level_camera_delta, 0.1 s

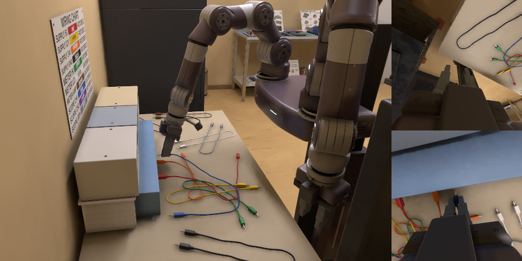R -102 561 1001, -26 96 -4, -17 0 99, 11. L 266 459 538, 7 98 19, -55 -12 82, 32. Base. Camera 1415, 1 43 90, 100 -1 0

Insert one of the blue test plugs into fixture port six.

R493500499500500500489 L500500500500500500500
